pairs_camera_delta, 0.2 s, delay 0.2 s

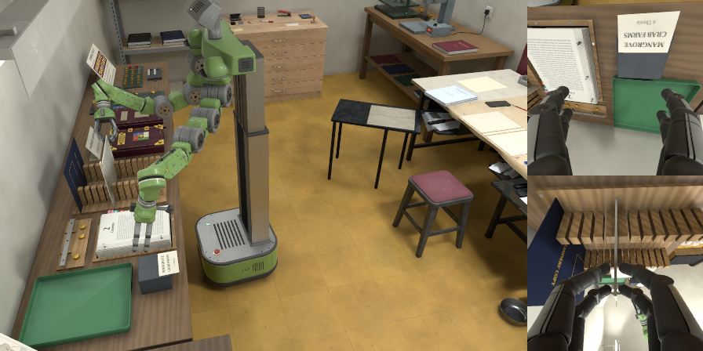R -733 -169 1981, 16 98 -15, 98 -13 17, 11, tips 19 -14 146, 18 14 146, -18 14 146, -18 -14 146. L -426 193 1466, -31 71 63, 18 69 -70, 126, tips 18 74 147, 18 -74 147, -18 -74 147, -18 74 147. Base. Camera 1208, -1 -81 -58

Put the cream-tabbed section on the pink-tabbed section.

R: position x=+4 y=+11 z=-12 rotation rx=+0.0 ry=-0.1 rz=+0.3 grip=+1 thumb thumb_x=+0 thumb_y=+1 thumb_z=+0 index index_x=+0 index_y=+0 index_z=+0 middle middle_x=+0 middle_y=+0 middle_z=+0 ring ring_x=+0 ring_y=+0 ring_z=+0 | L: position x=+0 y=+0 z=+0 rotation rx=+0.0 ry=+0.0 rz=+0.1 ring ring_x=+0 ring_y=+0 ring_z=+0 | base forward=+0 left=+0 turn_left=+0.0
